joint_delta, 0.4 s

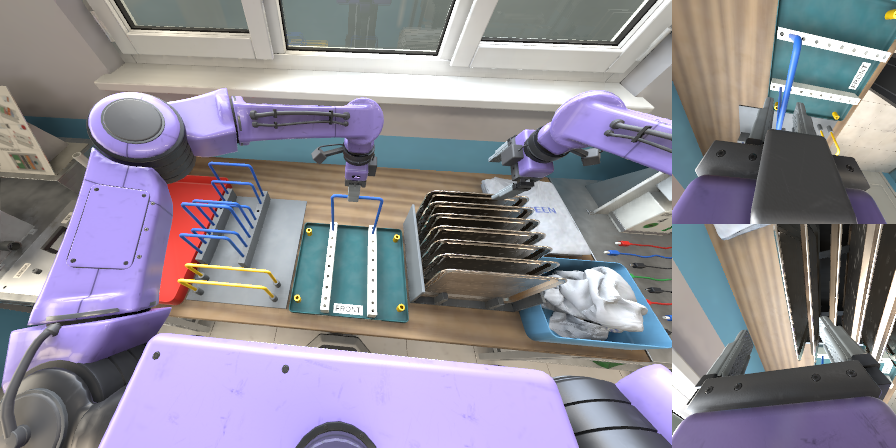R joints 149 57 27 102 -53 -72 -41, 553 -369 1114, 31 0 -95, -95 1 -31, 94. L joints 111 10 67 81 -39 -91 0, 517 -8 1062, 0 1 -100, -100 0 0, 30. Torso joints 829. Base. Head 5 58. Camera 119 5 1531, 53 5 -85, 9 -100 0

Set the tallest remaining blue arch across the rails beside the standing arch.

R500501499501499501500500 L543693486661475483475501 B500500500
